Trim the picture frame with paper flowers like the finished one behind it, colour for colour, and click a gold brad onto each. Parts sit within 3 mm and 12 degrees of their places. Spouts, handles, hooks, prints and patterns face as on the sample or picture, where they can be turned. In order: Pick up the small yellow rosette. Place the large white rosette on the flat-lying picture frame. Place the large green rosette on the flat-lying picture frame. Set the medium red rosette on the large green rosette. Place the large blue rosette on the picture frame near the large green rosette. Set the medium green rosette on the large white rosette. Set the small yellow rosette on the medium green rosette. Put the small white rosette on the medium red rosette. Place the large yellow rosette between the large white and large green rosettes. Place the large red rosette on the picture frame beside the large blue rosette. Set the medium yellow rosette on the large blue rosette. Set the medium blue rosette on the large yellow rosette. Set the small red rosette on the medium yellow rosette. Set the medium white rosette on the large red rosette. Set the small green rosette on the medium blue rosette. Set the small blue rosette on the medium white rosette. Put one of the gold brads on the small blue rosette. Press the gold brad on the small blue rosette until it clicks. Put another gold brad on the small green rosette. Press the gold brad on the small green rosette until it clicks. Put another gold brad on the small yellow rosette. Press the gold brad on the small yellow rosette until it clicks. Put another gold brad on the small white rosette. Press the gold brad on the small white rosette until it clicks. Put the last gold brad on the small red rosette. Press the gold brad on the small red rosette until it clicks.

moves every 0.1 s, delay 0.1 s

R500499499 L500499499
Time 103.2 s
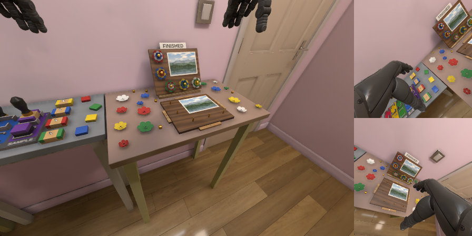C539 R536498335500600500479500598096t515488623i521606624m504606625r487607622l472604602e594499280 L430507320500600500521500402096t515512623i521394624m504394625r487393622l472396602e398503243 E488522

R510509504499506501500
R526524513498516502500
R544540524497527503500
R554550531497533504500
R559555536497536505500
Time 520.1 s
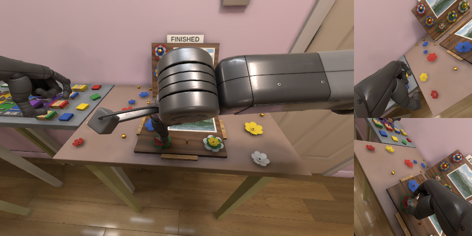C543 R490570307500600500458500591010t515529624i515566626m507543573r490540565l479539559e581523284 L424550316500600500484500401033t516487610i516420611m506456574r490460566l479461559e377559261 E503526

hold
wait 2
R501499499
R501500499
Rt501500500
Rt500499500i500501500
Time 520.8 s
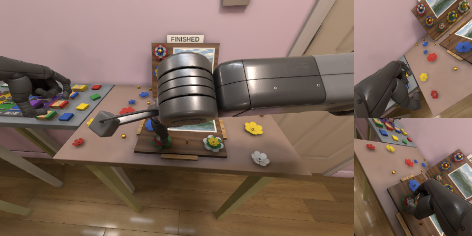C543 R490571306500600500458500591011t515529624i515566626m507543573r490540565l479539559e581523285 L424550316500600500484500401033t516487610i516420611m506456574r490460566l479461559e377559261 E503526

Rt500498500i500502500
Rt500498500i500502500
Rt500498500i500502500
Ri500502500
Ri500502500
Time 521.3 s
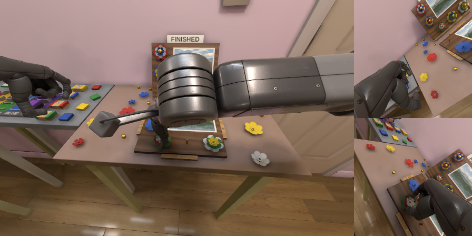C543 R490571306500600500458500591015t515526624i515569626m507543573r490540565l479539559e581523285 L424550316500600500484500401033t516487610i516420611m506456574r490460566l479461559e377559261 E503526

Rt500498500i500502500m500500501r500500501
Rt500496500i500503500l500500501
Rt500496500
hold
hold
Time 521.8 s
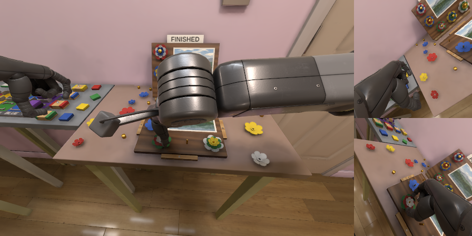C543 R490571307500600500458500591021t515522624i515572626m507543574r490540566l478539559e581523285 L424550316500600500484500401033t516487610i516420611m506456574r490460566l479461559e377559261 E503526

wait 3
R501498499
R501495499
R502491499
R507487498
R515485498500501500500
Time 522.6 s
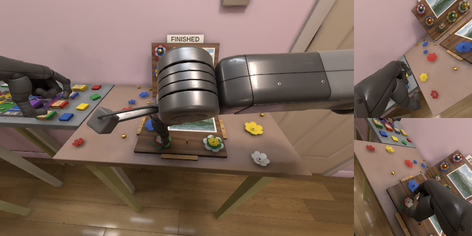C543 R491568306500600500458500591021t515522624i515572626m507543574r490540566l478539559e582522284 L424550316500600500484500401033t516487610i516420611m506456574r490460566l479461559e377559261 E503526

R527487497
R537491497501502500500
R546495496e540503481
R549498496501502500500e544507478
R548500496501502501500e542510476
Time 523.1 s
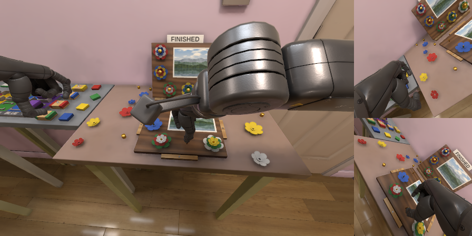C543 R510564305500600502461498592021t515522624i515572626m507543574r490540566l478539559e600523275 L424550316500600500484500401033t516487610i516420611m506456574r490460566l479461559e377559261 E503526

R543501496501502501500
R536502496500502500500
R528503497
R518504499500501500500
R510504499
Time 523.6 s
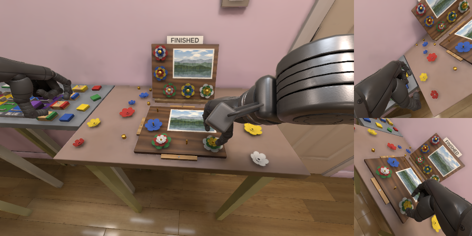C543 R527567305499600502464497593021t515522624i515572626m507543574r490540566l478539559e614529266 L424551316500600500484500401033t516487610i516420611m506456574r490460566l479461559e377559261 E503526

hold
R501500499
R501499499
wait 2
R499503499t500501500i500499499
R498507498
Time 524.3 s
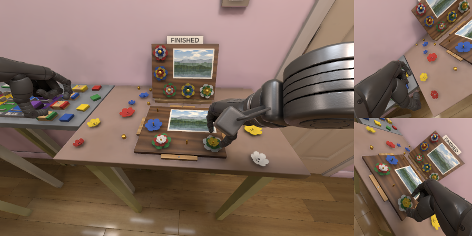C543 R527568304499600503464497593021t515522624i515572626m507543574r490540566l478539559e615530266 L424551316500600500484500401033t516487610i516420611m506456574r490460566l479461559e377559261 E503526

R498509498500499500500i500499500
R500508499
R501506499
R501504499
R501502499
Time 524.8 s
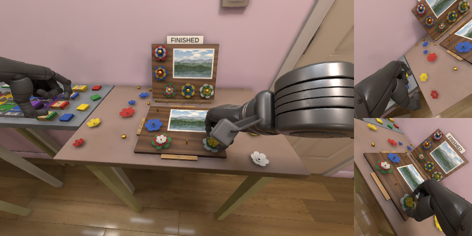C543 R527572304499600502463497593020t515523624i515571626m507543574r490540566l478539559e615532266 L424551316500600500484500401033t516487610i516420611m506456574r490460566l479461559e377559261 E503526

R501501499500501500500
R500500499501503500500
R500499499501505500500
R500499499500506500500
R501499499500507500500
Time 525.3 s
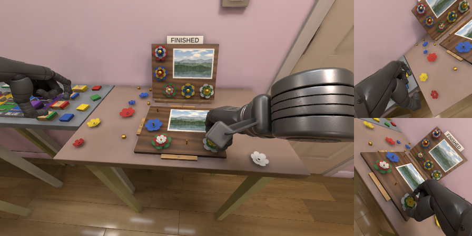C543 R527573304499600503469497595020t515523624i515571626m507543574r490540566l478539559e614531267 L424551316500600500484500401033t516487610i516420611m506456574r490460566l479461559e377559261 E503526

R501499499500506500500
R501499499500505500500
hold
hold
hold
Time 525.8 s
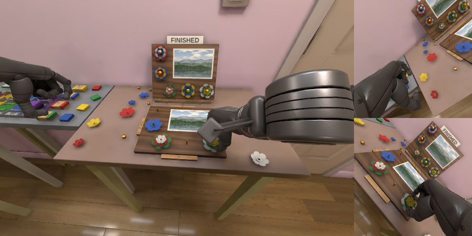C543 R527573304499600503476497597020t515523624i515571626m507543574r490540566l478539559e612530268 L424551316500600500484500401033t516487610i516420611m506456574r490460566l479461559e377559261 E503526

hold
hold
R500497499
R500496499
R501493499
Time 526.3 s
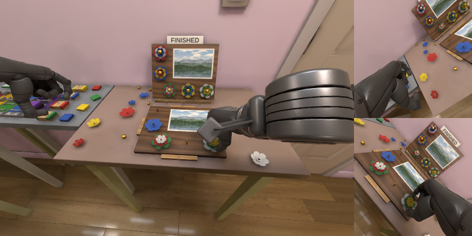C543 R527572304499600503476497597020t515523624i515571626m507543574r490540566l478539559e612530268 L424551316500600500484500401033t516487610i516420611m506456574r490460566l479461559e377559261 E503526

R501491499
R501489499e499492496
R502489500t500497500i500503500e500494497
R510490503500501500500t500491500i500509500e506498493
R520492508499502500500t500491500i500509500
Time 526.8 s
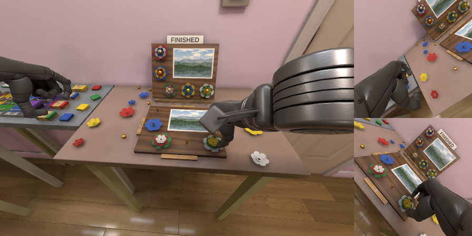C543 R528567305500600503476497597024t515519624i515575626m507543574r490540566l478539559e613527266 L424551316500600500484500401033t516487610i516420611m506456574r490460566l479461559e377559261 E503526

R532494513499502500500
R540497517499503500500
R545498519500503500500
R547499521500503500500
R546502520499503499500
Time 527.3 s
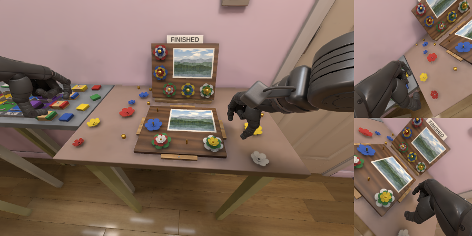C543 R548566314499600502481498598034t515513624i515580626m507543574r490540566l478539559e624534256 L424550316500600500484500401033t516487610i516420611m506456574r490460566l479461559e377559261 E503526

R542506518499503499500
R534510514500503500500
R524513510500502500500e508508489
R513512505
R505509502
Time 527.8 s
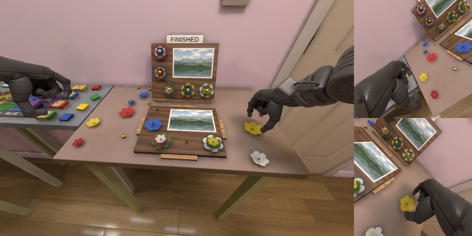C543 R563571321500600500484500599034t515513624i515580626m507543574r490540566l478539559e629539249 L424550316500600500484500401033t516487610i516420611m506456574r490460566l479461559e376559261 E503526

hold
R500501499
hold
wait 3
R499499499
hold
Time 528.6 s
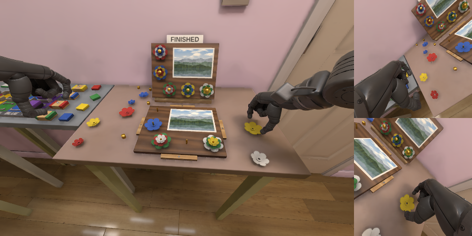C543 R563573321500600500484500599034t515513624i515580626m507543574r490540566l478539559e629540249 L424550316500600500484500401033t516487610i516420611m506456574r490460566l479461559e377559261 E503526

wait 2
Rt500499500i500501500
Rt500494501i500508501
Rt500485501i500516500
Rt500479499i500521498
Rt500481498i500517497
Ri500509498
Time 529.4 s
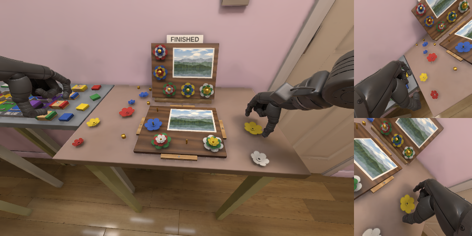C543 R563573321500600500484500599061t515496625i515600625m507543574r490540566l478539559e629540249 L424550316500600500484500401033t516487610i516420611m506456574r490460566l479461559e377559261 E503526

hold
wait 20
R500500499t500509502i500490502
Rt500514501i500484501
R501501499t500515500i500484497
R501502499t500511495i500488490
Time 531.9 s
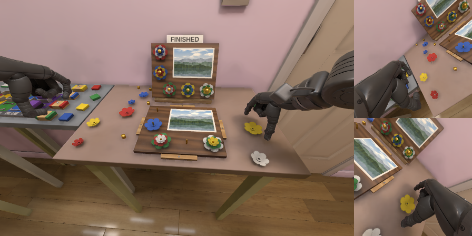C543 R563573321500600500484500599054t515499625i515592625m507543574r490540566l478539559e629540249 L424550316500600500484500401033t516487610i516420611m506456574r490460566l479461559e377559261 E503526

R501503499t500509489i500495492
R500503499t500504493i500497492
R500502499t500502495i500497494
R500502499t500503496i500499500
R500502499t500504497i500499501m500500499r500500499l501500499
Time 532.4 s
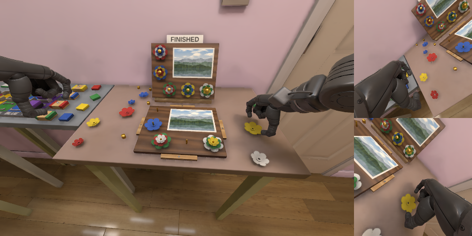C543 R564575321500600500484500599038t515510615i515581612m507543574r490540566l478539559e629541249 L424550316500600500484500401033t516487610i516420611m506456574r490460566l479461559e377559261 E503526

R500503499t500502497i500499498m499500500r500500501l501500500
R500503499t500501501i500498499r499500500
R501503499t500501500i500499499m500500499r500500499l500500499
R501504499t500500498i500500499m500500501r500500501l500499500
R500504499t500501499i500499499m500500499r500500499l500500499
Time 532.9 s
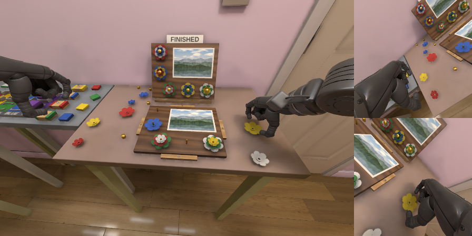C543 R564577321500600500484500599033t515513613i515580613m506543573r490540565l479539559e630542248 L424550316500600500484500401033t516487610i516420611m506456574r490460566l479461559e377559261 E503526

R500504499m500500498r500500499l500500499
R500504499t500500498i500501499m500501501r500500501l500500501
R500504499r500500501
R500505499t501501496i501499496m500500502
R500504499t501504497i501495497
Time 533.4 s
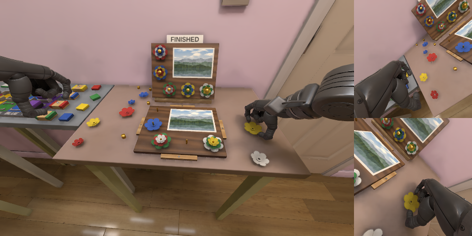C543 R564579321500600500484500599034t515514610i515580611m506544574r490540566l479539560e630543248 L424550316500600500484500401033t516487610i516420611m506456574r490460566l479461559e377559261 E503526

R500502499t501505498
R500500499t500502499i500499500m500500499r500500499l500500499
R501500499i500499500m500500499r500500501l501500500
Rt500501499i500498499r500501500
Ri500497499m500500498r500500499l500500499
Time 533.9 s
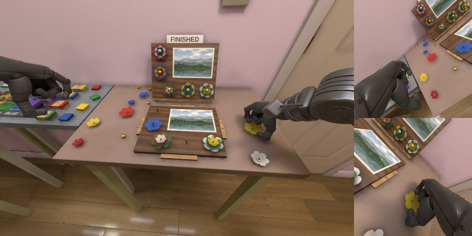C543 R564581321500600500484500599028t516517607i516576608m506543574r490540566l479539559e630543248 L424550316500600500484500401033t516487610i516420611m506456574r490460566l479461559e377559261 E503526

R500499499t500502499r500500497l500500498
Rm500500497r500500497
R500496499l500501498
R499491499t500501500
R496482498500499500500
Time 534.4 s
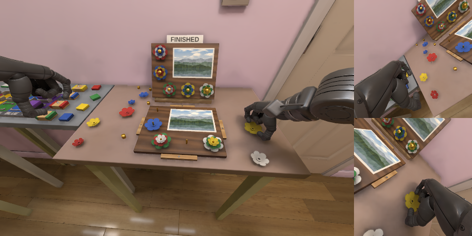C543 R564580321500600500484500599025t516519606i516575607m506544570r490540563l479539557e630543248 L424550316500600500484500401033t516487610i516420611m506456574r490460566l479461559e377559261 E503526

R490475496500498500500t500501500r500501499
R477475493500495500500i500498500e491485512
R463479491500492500500i500499500e487483518
R453487488500489500500
R448493487500488500500t501500500r500499501
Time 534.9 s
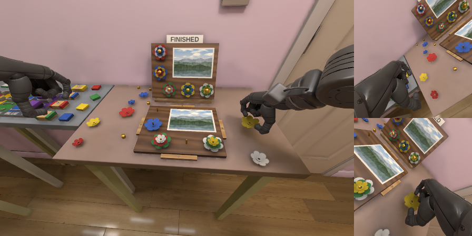C543 R552570318500600500476500597024t516519606i516573607m506543570r490541562l478540557e624536256 L424550316500600500484500401033t516487610i516420611m506456574r490460566l479461559e376559261 E503526

R447497486500488500500m500500501l501500501
R447497486500488500500
R450497486500489500500r500500501e472487526
R453497487500489501500m500500501
R460497489500491501500r500500501l500499501
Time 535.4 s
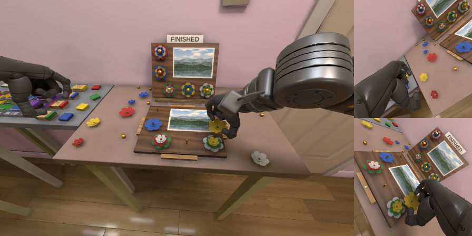C543 R525568311501600500456500590024t517519606i516574607m506543571r490540563l479540557e611530269 L424550316500600500484500401033t516487610i516420611m506456574r490460566l479461559e377559261 E503526

R469497492500493501500m500500501
R479498494500495500500
R488499496500497500500t499500500m500500501
R495499498
hold
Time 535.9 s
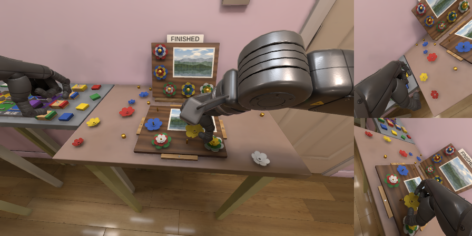C543 R511562308501600500447501585024t516519606i516574607m506543573r490540564l479539558e602522275 L422544316500600500484500401033t516487610i516420611m506456574r490460566l479461559e375553262 E503526

R501499499500500501500r500500501
hold
hold
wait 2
R502499499
hold
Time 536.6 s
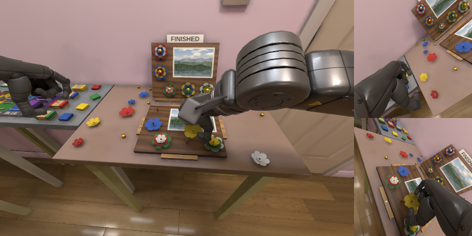C543 R512568308500600500447500585024t516519606i516574607m506543573r491540565l479539558e604528275 L424550316500600500484500401033t516487610i516420611m506456574r490460566l479461559e377559261 E503526

hold
hold
R498500497500500501500
R494502495499500503500
R492503494498500504500
R493504494497500504500
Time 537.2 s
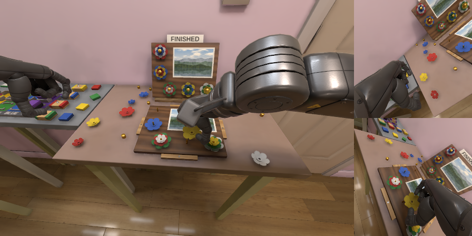C543 R510569307497600498447500585024t516519606i516574607m506543573r491540565l479539558e603529275 L424550316500600500484500401033t516487610i516420611m506456574r490460566l479461559e377559261 E503526

R495505495
R496506496499500502500t501500500
R498505497
R500505498
R501504499
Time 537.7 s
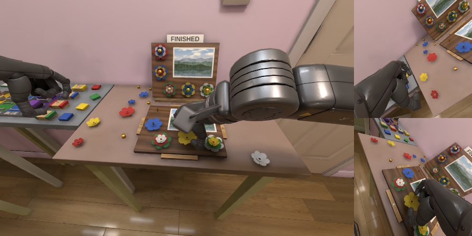C543 R508572305494600496447500585024t517519606i516574607m506543573r491540565l479539558e603531276 L424550316500600500484500401033t516487610i516420611m506456574r490460566l479461559e377559261 E503526

R501505499
R501507499 L503500501500501500500
R501509499t500499500i500501500 L506502503500503500500e500499500
R501508499t499498500i500502500 L510505508500506500500e500498500
R501505499i500502500 L514507512500508500500e500496500
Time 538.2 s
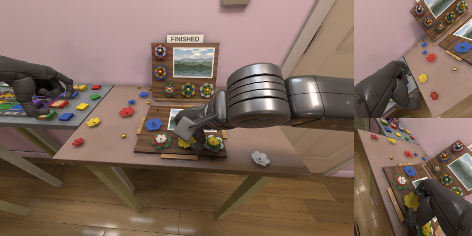C543 R508576305494600496447500585026t517518606i516575607m506543573r491540565l479539558e603533277 L426551318500600499480499402033t516487610i516420611m506456574r490460566l479461559e377558261 E503526

Rt500497501i500503500 L519511517500511500500e503498505
Rt500495504i499505503 L524514520501513500500
R501495500t500496503m500500501l500500501 L528517524501516500500
R502490500t500502498i500498499r500500501 L530518526501517500500
R507485499500501500500t499503499i500497499 L530518527500517500500
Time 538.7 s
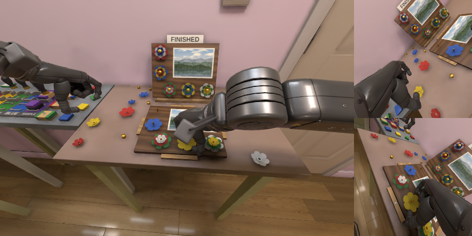C543 R508575306494600496447500585032t516514609i516579610m506543574r490540565l479539559e603533277 L438560329500600500456500410033t516487610i516420611m506456574r490460566l479461559e382561268 E503526

R516482498500502499500i500498499m500500498r500500499l500501499 L530519526500517500500
R530483499501503499500t500501500i500502500m500500501r499500500l500500501 L528521525501517500500
R541487499501505499500i500500499m500500499r500500499l500500499e529500475 L526522522501515500500
R549491499501506498500m500500499r500500499e532502470 L521521517501512500500
R552493499501506498500m500500497r500501498l501501498e533504466 L514518511501508500500
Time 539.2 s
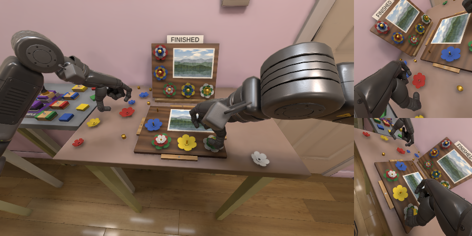C543 R524568306495600498453500589028t516517608i516577608m506543573r490540565l478539558e615532266 L451571342500600500433500426033t516487610i516420611m506456574r490460566l479461559e392566277 E503526

R553495499501507498500t500501499m500500502r500500501l500500501 L507515506501504500500
R553494500501507498500i500499500 L503510502
R551494500501506498500
R546495500500506498500 L500500499500500500500
R539496500500505498500
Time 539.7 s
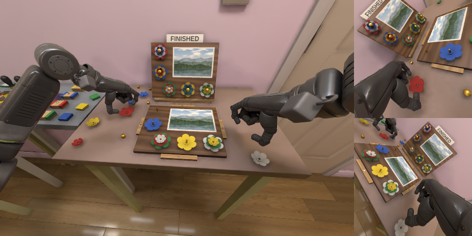C543 R549560306498600499464500593027t516518607i516576608m506543574r490540566l478539559e627531248 L451570343500600500430500428033t516487610i516420611m506456574r490460566l479461559e391563278 E503526

R531496500501504498500
R521497499
R512498499500502499500
R505499499
hold
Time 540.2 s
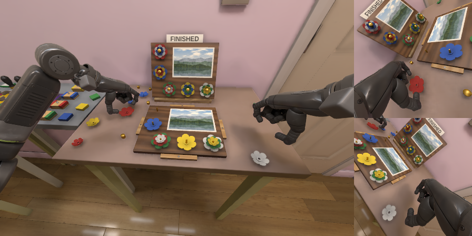C543 R559559306500600500468500595027t516518607i516576608m506543575r490540566l478539559e631534242 L451570344500600500430500428033t516487610i516420611m506456574r490460566l479461559e391563278 E503526

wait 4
R499498499 L499499499
hold
hold
hold
Le496493498
Le492485495
R499499499 Le489479493
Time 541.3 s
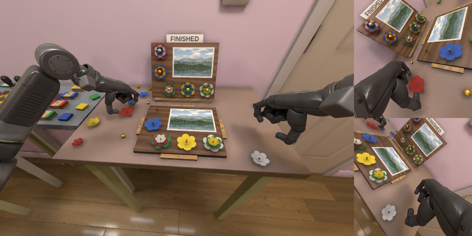C543 R559559306500600500468500595027t516518607i516576608m506543575r490540566l478539559e631534242 L451570344500600500430500428033t516487610i516420611m506456574r490460566l479461559e389560277 E503526

Le490479494
Le491479494
Le492479494
Le493479494
R500499499 Le494480494
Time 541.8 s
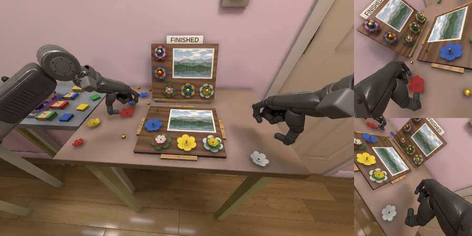C543 R560565306500600500468500595027t516518607i516576608m506543575r490540566l478539559e632540242 L453576344500600500430500428033t516487610i516420611m506456574r490460566l479461559e386555274 E503526

hold
hold
hold
L499499499
hold
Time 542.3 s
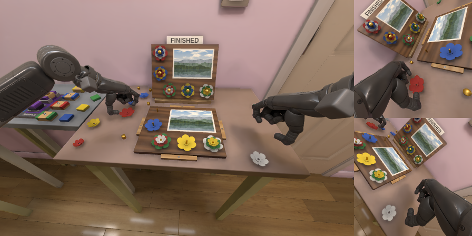C543 R560566306500600500468500595027t516518607i516576608m506543575r490540566l478539559e632540242 L453576344500600500430500428033t516487610i516420611m506456574r490460566l479461559e385553273 E503526

hold
L500504499
L500510500
L500511500e498502498
L500508499t500498497i500502496
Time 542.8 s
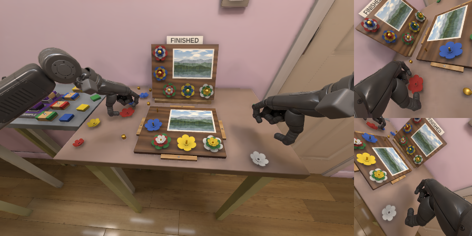C543 R560566306500600500468500595027t516518607i516576608m506543575r490540566l478539559e632540242 L453579344500600500430500428033t516487610i516420611m506456574r490460566l479461559e385554273 E503526

L500504499t501496497i501504497
Lt501496497i501504497
L500500499t500498500i500501500r500500499
Lt500498499i500502499m500500498r500500498l500500498
Lm500500497r500500497
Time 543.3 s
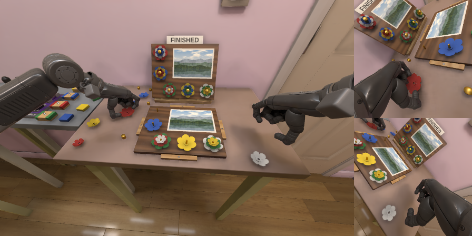C543 R560565306500600500468500595027t516518607i516576608m506543575r490540566l478539559e632540242 L453581344500600500430500428028t516483607i516423608m506456574r490460566l479461559e384554272 E503526

Lt500498499m500500497
Ll500499498
Lm500500499
L500496499r500499499
L501492499
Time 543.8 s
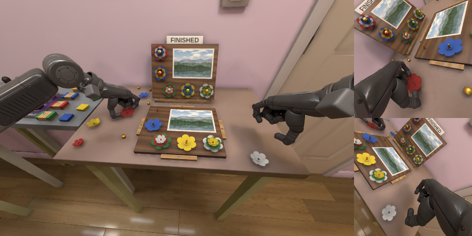C543 R560565306500600500468500595027t516518607i516576608m506543575r490540566l478539559e632540242 L453581344500600500430500428027t516482606i516424607m506456570r490460563l479460556e384553272 E503526

L503483499500498499500t500499500
L506477499500495499500
L511477498500490500500
L516481498500486500500
L519487498500483500500
